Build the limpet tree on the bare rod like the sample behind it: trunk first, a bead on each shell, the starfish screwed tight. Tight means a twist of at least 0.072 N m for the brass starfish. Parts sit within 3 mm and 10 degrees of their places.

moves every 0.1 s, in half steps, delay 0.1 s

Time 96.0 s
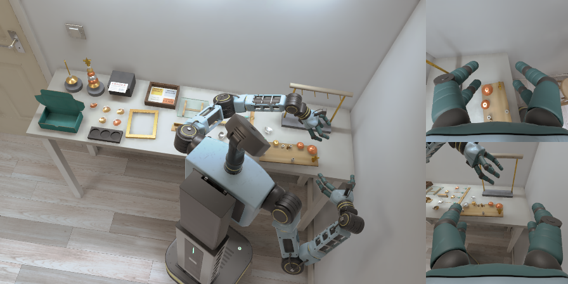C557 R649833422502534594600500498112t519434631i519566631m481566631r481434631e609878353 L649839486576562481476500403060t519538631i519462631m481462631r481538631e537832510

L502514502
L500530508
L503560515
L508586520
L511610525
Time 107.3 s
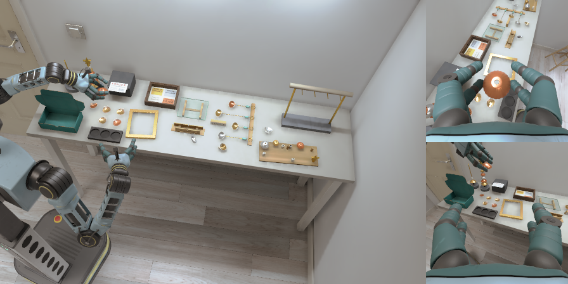C557 R427833452480534592598500521112t519434631i519566631m481566631r481434631e403877376 L400833526576562517521500402045t519531631i519469631m481469631r481531631e289830515

hold
Lr500489498 B501502501
B501504501
B502506501
Lr500488498 B502507501
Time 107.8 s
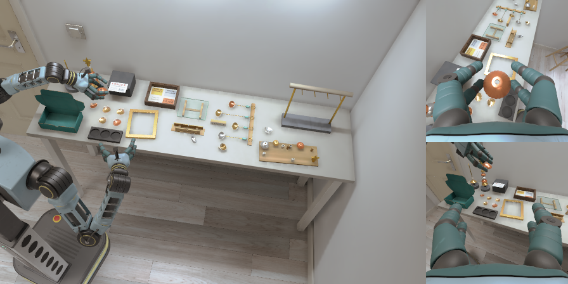C557 R427833453480534592598500521112t519434631i519566631m481566631r481434631e403877377 L400833527576563517521500402045t519531631i519469631m481470631r481531631e288830516

B502508501
B502509501
B503509501
B503510501
B503510501
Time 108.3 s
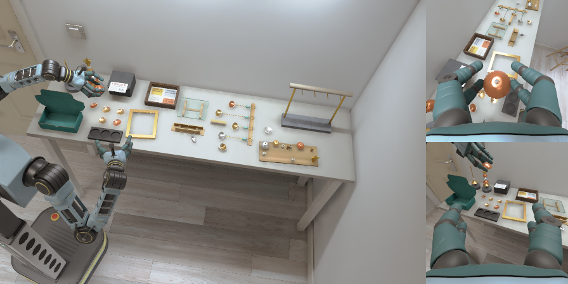C557 R423833456480534592598500522112t519434631i519566631m481566631r481434631e399877380 L395833531576563517522500402045t519531631i519469631m481470631r481531631e284830518

Lm500510497r500488498 B503510502
B503509502
B503509501
Lr500488498 B503508501
B502507501
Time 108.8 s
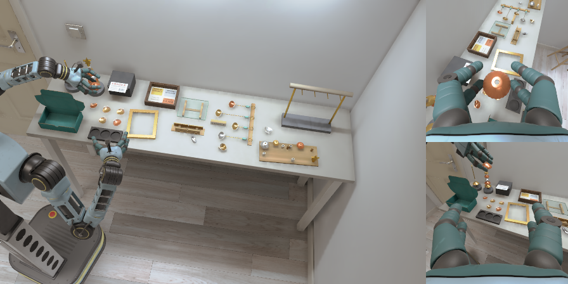C557 R418833461479534592598500522112t519434631i519566631m481566631r481434631e395877384 L390833535576563517522500403045t519531631i519469631m481469631r481531631e279830522

B501506501
Lr500488498 B501504500
Lm500511498 B501503500
hold
hold
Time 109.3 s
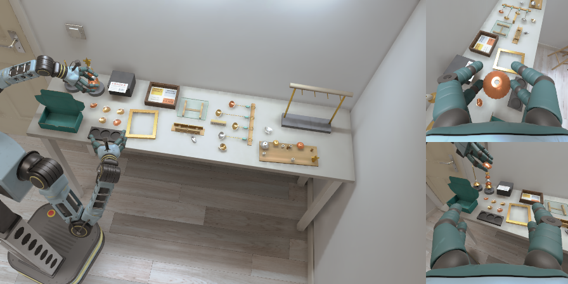C557 R416833462479534592597500522112t519434631i519566631m481566631r481434631e393877386 L388833536576563518522500403045t519531631i519469631m481469631r481531631e277830524

Lm500511499 B501501501
B501503501
B502505501
B502507500
Lm500512498 B502508501
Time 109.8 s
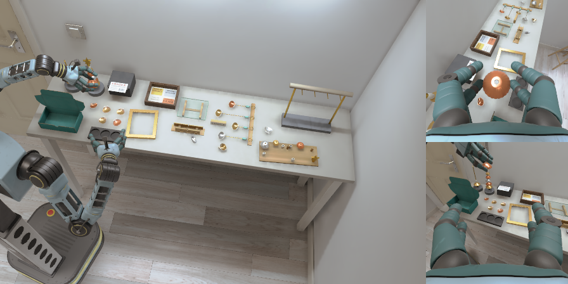C557 R415833463479534592597500523112t519434631i519566631m481566631r481434631e392877387 L387833538576563518523500403045t519531631i519469631m481469631r481530631e276830524

B502509501
B503509501
B503510501
B503510502
B503510502
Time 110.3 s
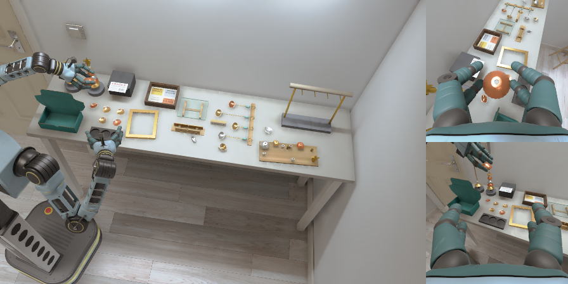C557 R410833468478534592597500523112t519434631i519566631m481566631r481434631e388877391 L382833542576563518523500403045t519531631i519469631m481469631r481530631e271830528

Lm500513498 B503509501
B503509501
B503508501
Lm500513497 B502507501
Lr500489497 B502506501
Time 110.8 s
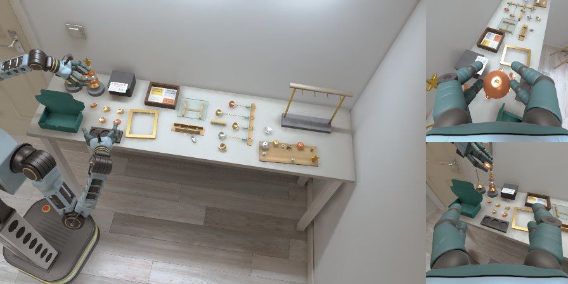C557 R407833471478534592597500523112t519434631i519566631m481566631r481434631e384877395 L378833545576563518523500403045t519531631i519469631m481469631r481531631e267830531

B501505501
B501504500
hold
hold
Lr500488498 B501502501
